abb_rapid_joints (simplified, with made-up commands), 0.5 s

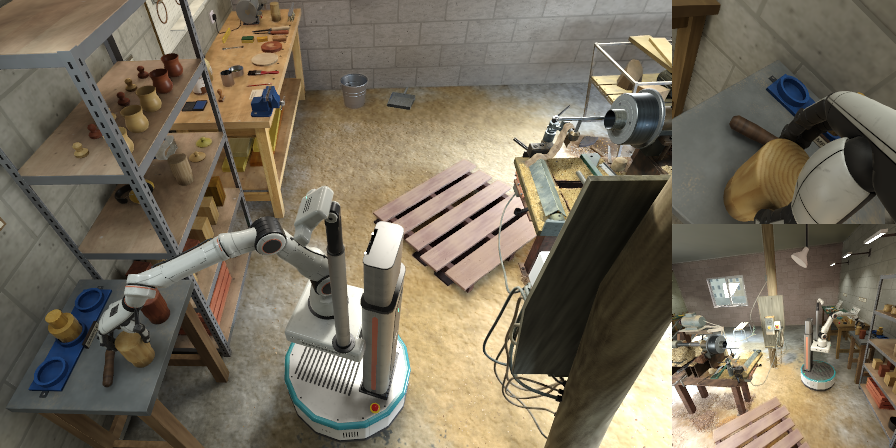R joints -41 23 79 -23 49 5, 607 468 121, 0 1 -100, 88 48 0, 80, tips 21 14 176, 34 116 178, 9 116 178, -14 59 81, -31 59 73. Torso joints 373. Base. Camera -356 859 1387, 26 -64 -72, -94 -33 -5
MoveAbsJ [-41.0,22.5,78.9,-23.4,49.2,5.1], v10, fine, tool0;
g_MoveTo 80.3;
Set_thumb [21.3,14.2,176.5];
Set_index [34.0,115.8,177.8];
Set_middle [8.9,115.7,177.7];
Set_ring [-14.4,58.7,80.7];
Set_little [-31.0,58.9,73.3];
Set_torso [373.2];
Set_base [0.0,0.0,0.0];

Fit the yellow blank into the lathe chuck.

MoveAbsJ [-41.0,22.4,79.4,-23.4,48.8,5.4], v20, fine, tool0;
g_MoveTo 65.5;
Set_thumb [23.3,44.6,172.4];
Set_index [32.5,100.1,175.9];
Set_middle [8.7,99.9,174.6];
Set_ring [-14.4,60.6,79.2];
Set_little [-30.7,59.3,71.9];
Set_torso [387.4];
